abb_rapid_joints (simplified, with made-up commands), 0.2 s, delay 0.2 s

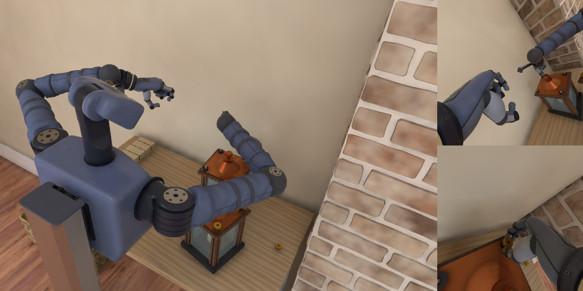R joints 82 31 -83 92 44 -104 102, 620 -199 1072, 4 -4 -100, 66 -75 5, 17, tips 14 30 124, 24 63 125, 6 62 125, -10 43 56, -22 42 51. L joints 98 66 -73 128 83 -46 27, 479 114 1282, 33 -34 -88, -62 63 -47, 18, tips 17 -24 106, 17 -70 108, 6 -44 74, -10 -40 66, -21 -39 60. Torso joints 781. Base. Camera -450 -607 1994, 71 36 -61, 51 -86 7
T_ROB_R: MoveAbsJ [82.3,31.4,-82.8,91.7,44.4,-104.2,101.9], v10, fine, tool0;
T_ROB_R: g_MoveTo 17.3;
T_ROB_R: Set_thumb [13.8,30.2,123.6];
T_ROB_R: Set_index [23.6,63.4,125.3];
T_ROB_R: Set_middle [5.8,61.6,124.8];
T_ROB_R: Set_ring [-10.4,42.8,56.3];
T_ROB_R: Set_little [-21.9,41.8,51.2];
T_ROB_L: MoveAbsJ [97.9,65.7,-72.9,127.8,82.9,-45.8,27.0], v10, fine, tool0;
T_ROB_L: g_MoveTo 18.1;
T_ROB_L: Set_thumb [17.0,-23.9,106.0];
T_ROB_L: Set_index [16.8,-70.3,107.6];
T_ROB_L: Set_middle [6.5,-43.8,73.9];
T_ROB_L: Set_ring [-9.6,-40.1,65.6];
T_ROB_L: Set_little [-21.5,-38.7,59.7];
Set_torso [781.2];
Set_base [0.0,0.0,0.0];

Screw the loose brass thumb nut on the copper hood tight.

T_ROB_R: MoveAbsJ [82.4,33.2,-82.8,94.0,44.1,-100.5,97.2], v50, fine, tool0;
T_ROB_R: g_MoveTo 21.2;
T_ROB_R: Set_thumb [13.5,27.3,123.6];
T_ROB_R: Set_index [23.5,66.1,125.4];
T_ROB_R: Set_middle [5.8,64.3,125.0];
T_ROB_R: Set_ring [-10.1,42.4,56.4];
T_ROB_R: Set_little [-21.3,41.1,51.4];
T_ROB_L: MoveAbsJ [97.9,65.8,-72.9,127.8,83.0,-45.7,26.8], v10, fine, tool0;
T_ROB_L: g_MoveTo 18.0;
T_ROB_L: Set_thumb [17.0,-23.3,106.2];
T_ROB_L: Set_index [16.7,-70.6,107.6];
T_ROB_L: Set_middle [6.5,-43.4,73.8];
T_ROB_L: Set_ring [-9.6,-40.1,65.7];
T_ROB_L: Set_little [-20.9,-38.9,59.2];
Set_base [0.1,0.0,0.0];
